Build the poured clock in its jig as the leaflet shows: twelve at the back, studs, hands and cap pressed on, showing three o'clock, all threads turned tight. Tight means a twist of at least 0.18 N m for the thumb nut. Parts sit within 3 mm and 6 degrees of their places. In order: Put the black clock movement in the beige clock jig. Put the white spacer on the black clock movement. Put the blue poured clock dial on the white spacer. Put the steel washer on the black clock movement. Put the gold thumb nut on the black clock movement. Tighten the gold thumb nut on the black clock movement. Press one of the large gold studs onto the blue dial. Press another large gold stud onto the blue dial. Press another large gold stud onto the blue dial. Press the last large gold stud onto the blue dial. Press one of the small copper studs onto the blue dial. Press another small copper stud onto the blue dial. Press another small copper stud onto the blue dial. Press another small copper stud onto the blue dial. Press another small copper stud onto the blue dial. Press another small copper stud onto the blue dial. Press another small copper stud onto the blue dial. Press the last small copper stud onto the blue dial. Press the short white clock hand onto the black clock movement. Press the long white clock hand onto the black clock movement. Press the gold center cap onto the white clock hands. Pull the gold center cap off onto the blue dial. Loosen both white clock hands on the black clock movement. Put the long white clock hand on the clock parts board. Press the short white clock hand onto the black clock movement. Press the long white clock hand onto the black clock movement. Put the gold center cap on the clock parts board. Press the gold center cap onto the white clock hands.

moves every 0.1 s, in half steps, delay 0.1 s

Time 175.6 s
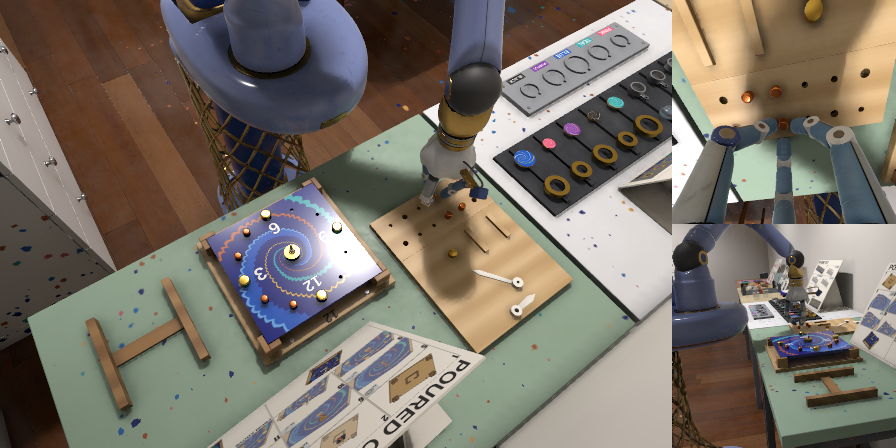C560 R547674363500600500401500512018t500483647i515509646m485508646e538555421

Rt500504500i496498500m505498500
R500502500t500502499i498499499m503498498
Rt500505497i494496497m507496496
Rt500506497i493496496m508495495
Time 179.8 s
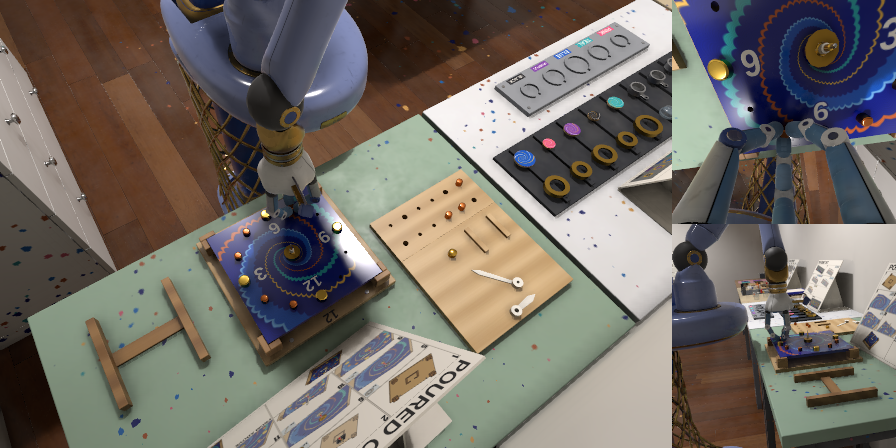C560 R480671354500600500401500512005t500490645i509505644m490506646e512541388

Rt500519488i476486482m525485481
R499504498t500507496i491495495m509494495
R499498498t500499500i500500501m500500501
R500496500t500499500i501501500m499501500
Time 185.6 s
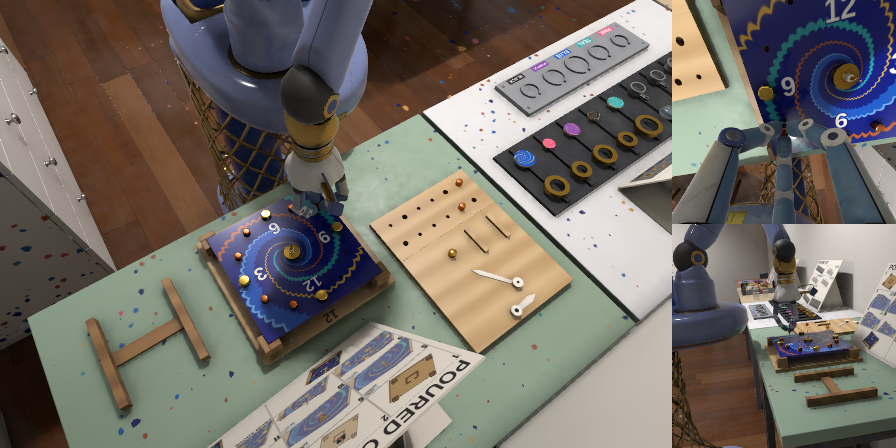C560 R492665351501600500401501515007t500489646i510506646m490506646e517540397

Rt500505498
hold
hold
hold
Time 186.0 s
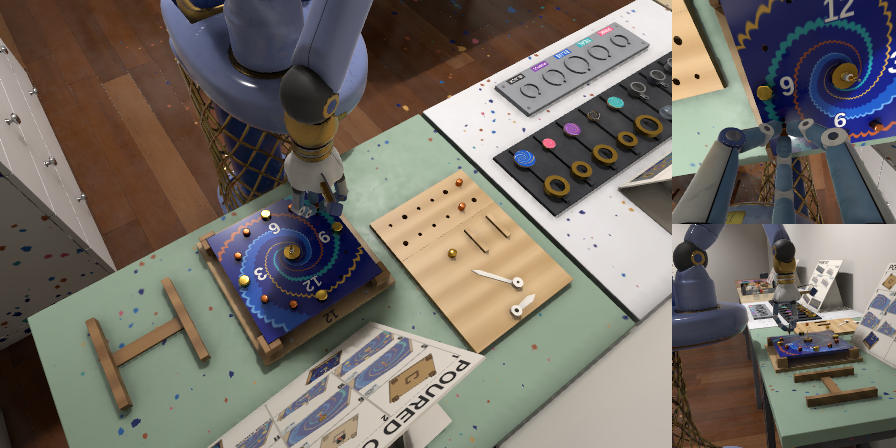C560 R491665351500600500401500515007t500489646i510506646m490506646e517540397

R500504500
R501510502
R500514500
R502514499
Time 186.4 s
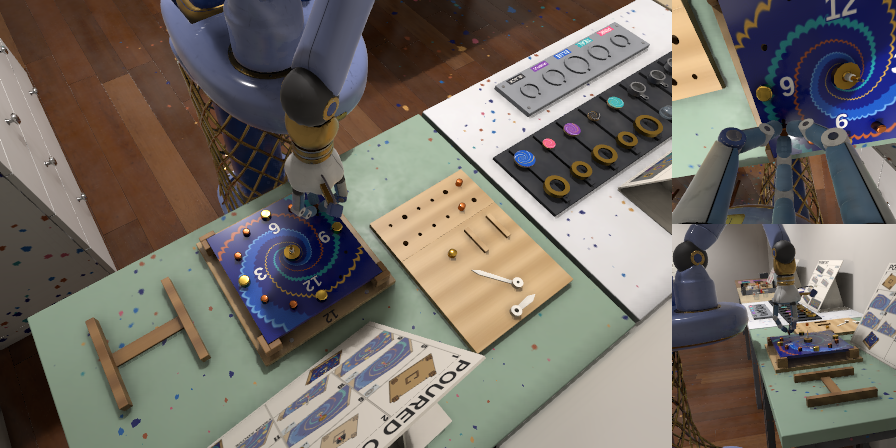C560 R491666351500600500401500515007t500489646i510506646m489506646e517541396

R500514500
R500512500
hold
R500502500
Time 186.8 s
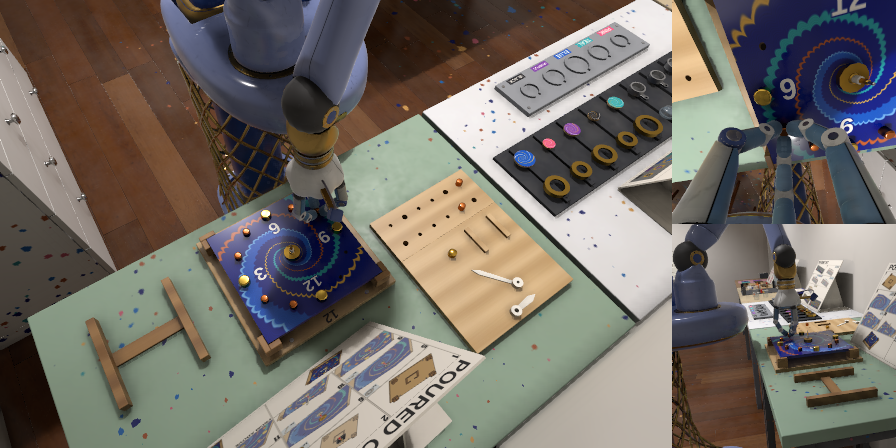C560 R492669351500600500401500515007t500489646i510506646m489506646e518542394

hold
hold
R500504500t500507496i492496496m509494494
R500508500t500513493i485491491m517489489
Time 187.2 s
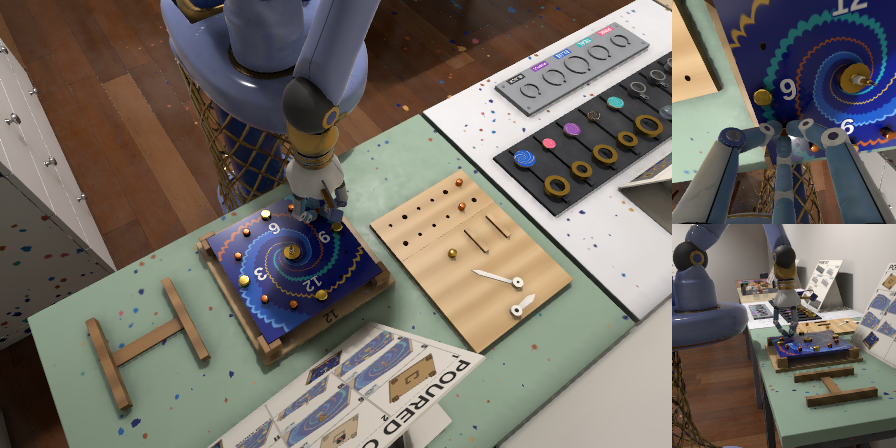C560 R492670351500600500401500515007t500489646i510506646m489506646e518542394

R500514500t500519488i478487484m523485482
R500520500t500521486i475486480m526484479e508514487
R500518500t500523485i472485478m529483476e509514489
R500512500t500519489i477487483m524486483
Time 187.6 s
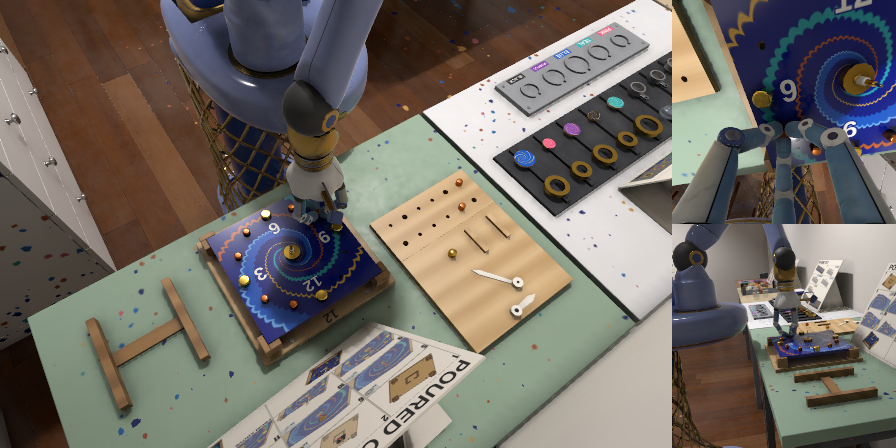C560 R492671351500600500401500515005t500490645i509505644m490505644e518543392

R500504500t500507497i492495496m509495496
R500498500t500499500i500500501m500500501
R500498500t500499500i501501500m499501500
Rt500498500i501501500m499501500
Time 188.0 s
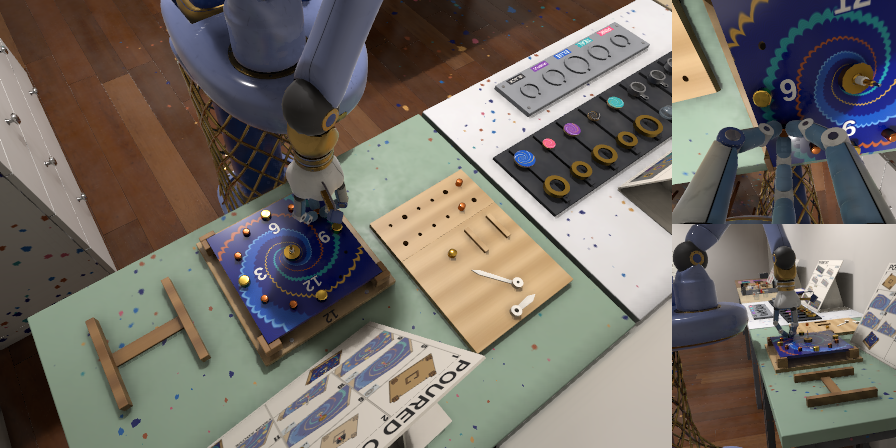C560 R492671351500600500401500515008t500488646i510506645m489506646e519543393

R500500500i502501499m498501499
Rt500499499
hold
Rt500499500m500499500
R500496500t500498501i501501501m500500501
R504478501t500497501i502501501m499501501
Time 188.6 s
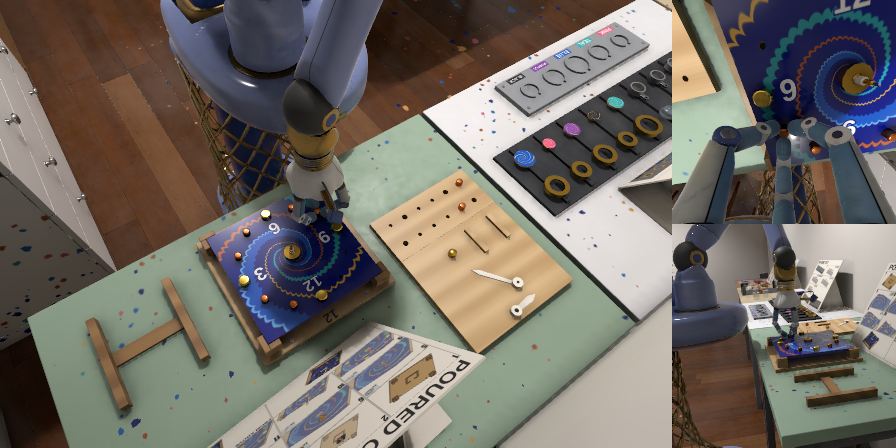C560 R492671351500600500401500515013t500486645i512507645m487507645e519543393

R515460501m498502501
R551454507500498500500t500498501i502501501
R589458509500496500500
R616470514i501501501e537506576
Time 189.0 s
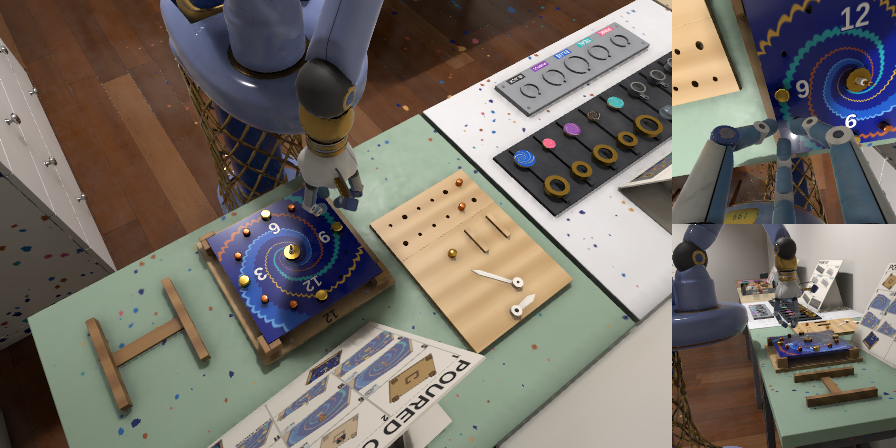C560 R499662352500600500401500514017t500483646i514508646m485509646e519539401

R627482516500496500500
R631494515
R631500515502496499500
R633508516
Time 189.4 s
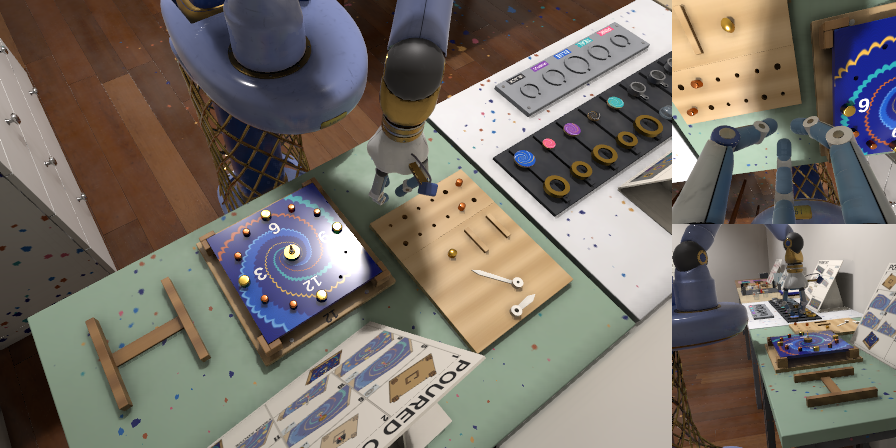C560 R527659355499600500401500512019t500483647i515509646m485509646e527542416

R629518516499496498500
R618534515499496498500e545554517
R602548512e544560507
R566552508501498497500e532548496
